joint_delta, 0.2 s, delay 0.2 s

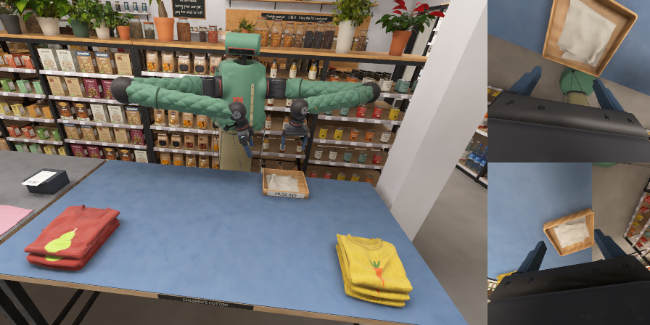R joints 101 45 -101 127 -81 62 6, 595 -43 213, -3 37 -93, -95 27 14, 92. L joints 100 55 -100 132 93 -85 70, 571 192 203, 0 0 -100, -12 -99 0, 99. Torso joints 654. Base. Camera 1597 -281 711, -85 18 -49, 18 98 5

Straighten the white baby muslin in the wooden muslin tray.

R535540518522547528483518 L541502513499550481495511 T498 B500500500
